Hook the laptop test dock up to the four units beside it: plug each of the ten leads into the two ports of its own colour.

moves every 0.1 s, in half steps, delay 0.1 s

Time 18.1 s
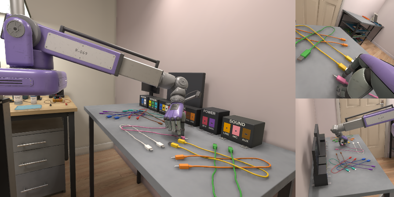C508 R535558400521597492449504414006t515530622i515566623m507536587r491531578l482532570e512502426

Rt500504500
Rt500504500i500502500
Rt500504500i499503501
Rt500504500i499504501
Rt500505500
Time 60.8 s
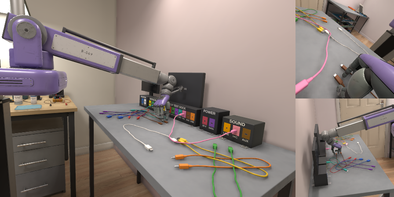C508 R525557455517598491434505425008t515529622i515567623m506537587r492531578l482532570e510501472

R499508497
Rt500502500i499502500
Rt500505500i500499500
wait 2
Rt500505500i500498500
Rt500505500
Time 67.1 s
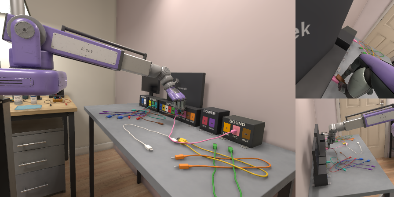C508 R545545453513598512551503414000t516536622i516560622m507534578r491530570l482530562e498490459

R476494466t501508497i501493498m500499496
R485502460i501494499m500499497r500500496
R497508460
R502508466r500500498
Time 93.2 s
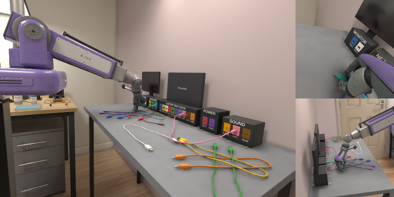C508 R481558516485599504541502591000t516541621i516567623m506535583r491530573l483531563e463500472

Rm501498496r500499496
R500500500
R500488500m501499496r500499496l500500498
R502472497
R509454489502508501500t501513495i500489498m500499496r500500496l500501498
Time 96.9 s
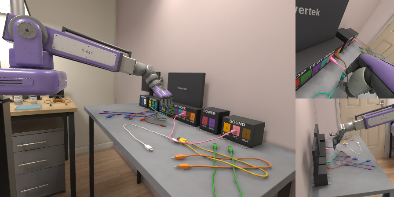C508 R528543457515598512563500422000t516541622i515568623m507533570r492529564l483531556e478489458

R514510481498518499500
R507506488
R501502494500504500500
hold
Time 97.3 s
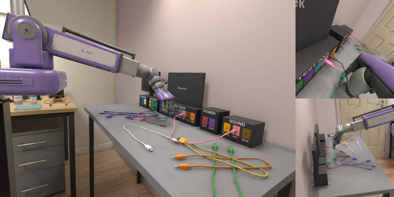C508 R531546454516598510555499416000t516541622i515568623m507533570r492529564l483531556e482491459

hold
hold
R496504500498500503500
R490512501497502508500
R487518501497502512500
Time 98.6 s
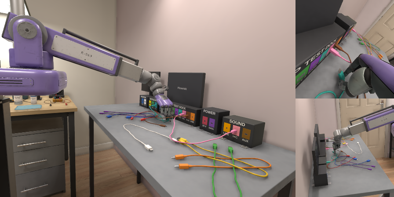C508 R529556456508599507552502415000t516542622i515569623m507533570r492529564l483531556e486499463

R508508503503500495500t499505498i501494499r500500499
R504504500502500497500t500502499i500499500
Rt501500500i500501500r499500500l500500499
R501500494503500495500i500501500r499500500l500500499
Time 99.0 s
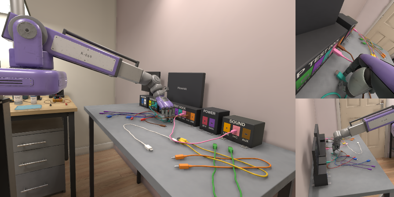C508 R531558457511599509552502415000t516541622i515569623m507533570r492529564l483531556e487501463

R505502489505500492500t500499500r500500499l500500501
R504502490504500493500r501500500l500500501
R501504494
Rt500501499
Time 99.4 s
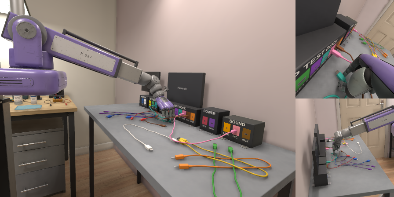C508 R532558456515598512552502415000t516539622i515570623m507533570r493529564l483531556e486501461

hold
Rt498499500m499504517r498503514l500502514
Rt498498500i500498500
hold
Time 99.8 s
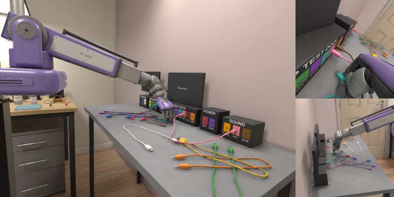C508 R531558456515598512552502415000t517539621i515570623m507533578r492529571l483531563e485501461

Rt498497500r500501503
R501502498t498497501i500498500l500500502
Ri500498500
Rt498497501i500497500
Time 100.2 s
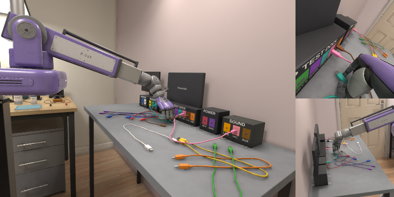C508 R532558456515598511552502415001t516537621i515569623m506537587r491532579l482532570e486501461

Rt499500500i500499500
Rt500508497i502491498m500499497r500499497l501500498
Rt501515494i503483496m500498496r500499496l501499496
Rt501518492i503480495l502499496
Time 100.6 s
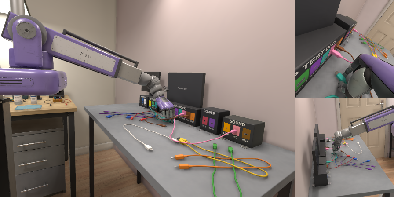C508 R532558456515598512552502415000t516538621i515567623m506536586r491531578l482532569e486501461

Rt501517493m501498496r500499496l502499496
Rm501498496r500499496l501499496
Rm501498496r500499496l501499496
Rm500499496r500499496l501499496
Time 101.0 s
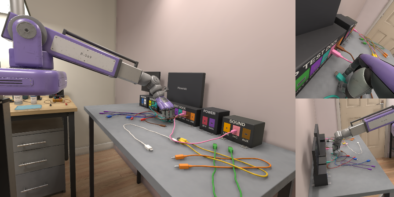C508 R532558456515598512552502415000t516538621i515565622m507534581r492530573l484531564e486501461

R499500497m500499496r500499496l501500496
R499490497m500499496r500499496
R499478497m500499496r500499496
R499462497500498500500t501514494i502487497m500499496r500499496l500500498
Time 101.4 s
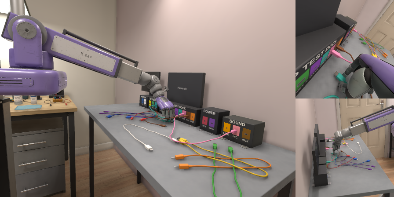C508 R532557456515598512552502415000t516538621i515565622m507533577r492529569l484530559e486501461

R499452494499494497500t501508497i501493499m500499496r500500496
R496452491498486496500t501506498i501495499m500500496r500500496l500501499
R496458488496482495500
R495472490497484498500m500501498r500500497
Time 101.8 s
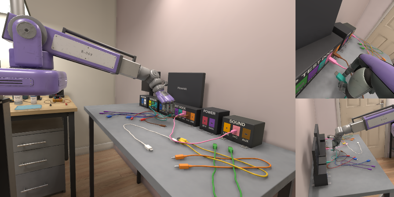C508 R531548455515598511557501418000t516538621i516566623m507532572r492529566l483531557e484494459

R497482493497488498500
R499492494
hold
hold
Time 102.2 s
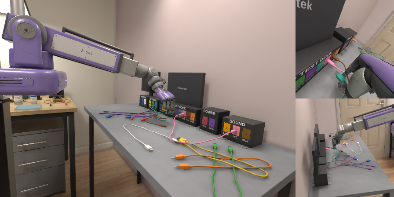C508 R531545454516598510563498422000t516538621i516565622m507533571r492528565l483531556e481491457

hold
hold
R507502507498494499500
R517506515494490499500
R525510520491488499500
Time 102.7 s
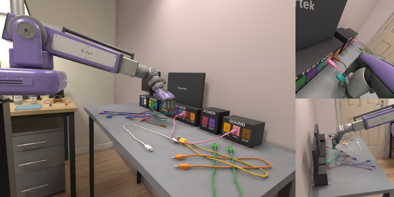C508 R532546455516598510565497424000t516538621i516565622m507533570r492528565l483531556e481492457

R527510521491488499500
R522508518493488500500
R516504512494492499500
R508502505
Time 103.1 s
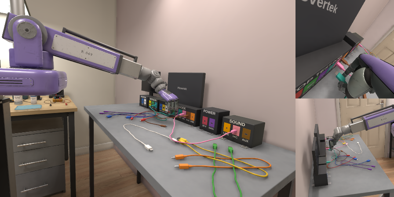C508 R537548459515599505571493430000t516538621i516565622m507533571r492528565l483531556e485494461

Rt499507497
hold
hold
R503500502500504500500
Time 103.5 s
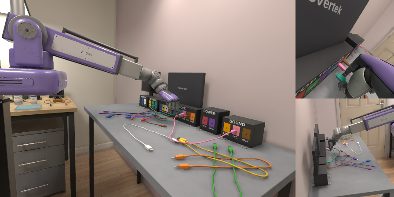C508 R538548460516599504571492430000t515538621i516565622m507533571r492528565l483531556e486495462

R508500505500510500500
R512498507
R510498504
R508498503
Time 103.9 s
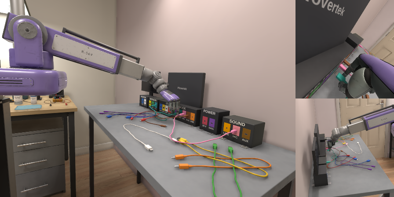C508 R539548461516599504568492427000t515538621i516565622m507533571r492528565l483531556e488496465

R506498501
R504498500
R504498500
hold
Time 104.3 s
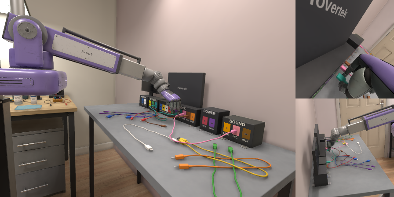C508 R540548461516599503568492427000t514538621i516566622m507533571r492528565l483531556e490496465

Rt502508497i501493499
R500498500t503510497i501491499
Rt504512496i502489498
Rt504513495i502486497
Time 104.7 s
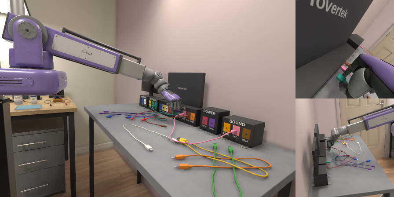C508 R541548461516599503568492427000t514539621i515566623m507533571r492528565l483531556e490496465

R498498499t504516493i503483496m500500499
R495500497t504517492
R493500493t503518492i502482495
R494500491t502515494i501485496
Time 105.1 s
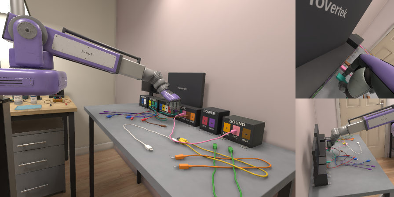C508 R540548461516599504568492427000t516539621i516565623m507533570r492528565l483531556e489496465

R495498492t501509497i500491498r500500498
Rt501507498i501494499
hold
hold
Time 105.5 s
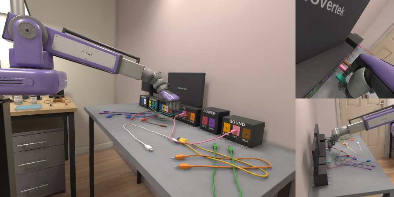C508 R539548460516599504568492427000t516538621i515565623m507533570r492528565l483531556e488496464

R498498499500508500500t501508497
R498496499502514501500
R502496501
R506498501
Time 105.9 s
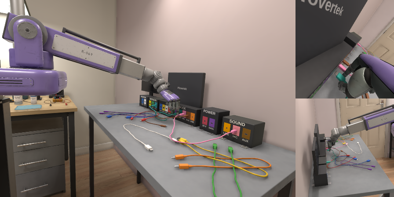C508 R539548461516599503564492423000t516538621i515566623m507533570r492528564l483531556e489495466

R506500501
R506498501
R504496500
R503496502
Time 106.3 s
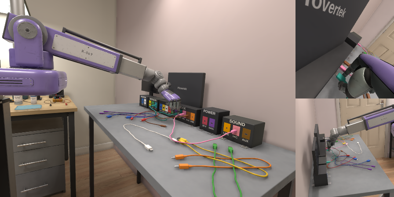C508 R541548461516599503563492423000t516538621i515566623m507533570r492528564l483531556e491495466

Rt501509497i501492499
Rt502511496i502490498
Rt502513495i502487497
R503498499500500500500t502514494i502485497
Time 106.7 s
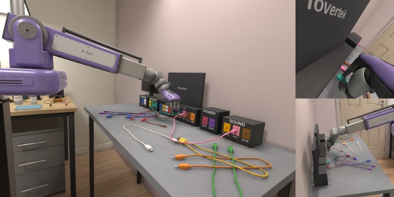C508 R541548461516599503563492423000t515539621i515566623m507533570r492528564l483531556e491495467

Rt502516493i502484496
Rt503518492i503482496
R501498498501500498500t503520492i503480495
R502498501502500497500i503481495
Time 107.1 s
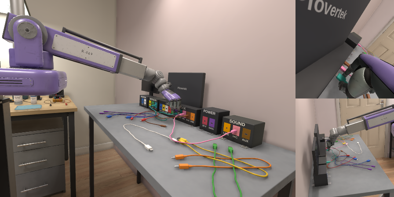C508 R541548461516599503563492423000t515539621i515565623m507533570r492528564l483531556e492495467

R505498503t504520491
hold
R503500502
R503500502
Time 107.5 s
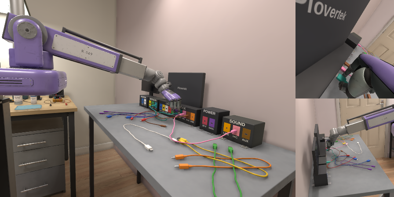C508 R541548462517599504563492422000t514539622i515565623m507533570r492528564l483531556e491495467

hold
hold
Rt506523488i504477493
R502498501501498498500t507530483i505470489
R500498500509498489500t507531482i505468488
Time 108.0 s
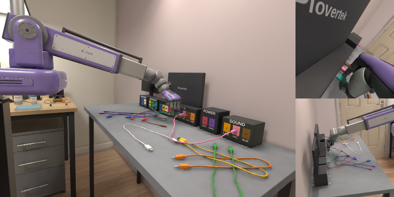C508 R541548462517599504563492422000t514539621i515565623m507533570r492528564l483531556e492495467

R498500499519498481500i505468488
R498500499523498479500t507530483
R500500500520498479500
R502500504513502487500t508530483
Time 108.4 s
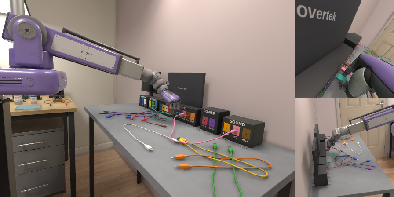C508 R541548462526596513562493422000t514540621i516565623m507533570r492528564l483531556e487496463

R507500507506504494500
R511500509503504499500
R513500510500504500500
R513500510500504500500
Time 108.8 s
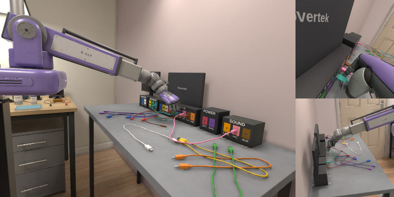C508 R542548462532593517560494420000t513540621i515565623m507533570r492528564l483531556e486498462

R513498510501504498500
hold
hold
Rt507529484i506467488
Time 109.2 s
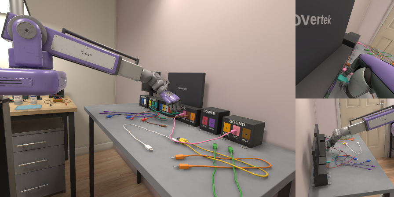C508 R543548463532593516557494418000t512540621i515565623m507533570r492528564l483531556e487498464

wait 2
R503500502t508524488i505472491
R497502498t507521490i504476493
R492502495t507518492i504478494
R490500494t505517493i503480495
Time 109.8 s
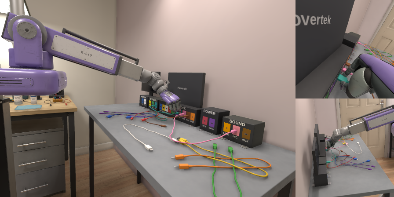C508 R543548463532593516557494418000t512540621i515566623m507533570r492528564l483531556e487498464

R492498495t503513495i502485497
R493498496i501484496
hold
Rt500514494
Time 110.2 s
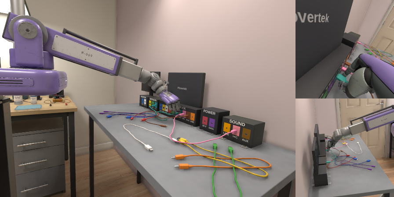C508 R542548463533593517558494419000t515539622i516566623m507533570r492528564l483531556e485498463

hold
Rt500507498i501493499r500500499
R498498496t500500501i501500500r500500501l501500500
R499498497t500499500i500501500r499500500l500500499
Rr500500499l499500500
R500498500t500499499i500501500r500500499l500500501
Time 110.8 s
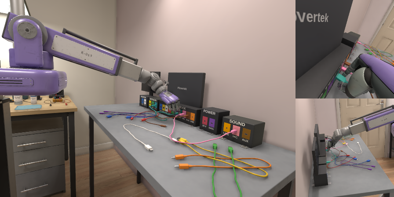C508 R542548463533593517558494419000t516537623i516567623m507533570r492528565l483531556e485498463

R500496500i500501500l500500501
R494482494t500497499i500503500
R482460487t500498500
R471450479500490500500t500498500m500500501r500500501
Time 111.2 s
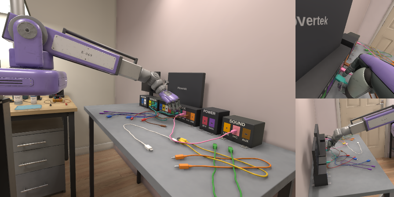C508 R541546462533593517558494419000t516536621i516569623m507533570r492528565l483531556e485497463

R460458473499474502500t500495500i499500500m500502505r499501505l500499505
R463474477501460503500t499496500i499498500m499504517r499503513l499501514
R477488488501452503500i500497500
R491496499501448503500i501496500
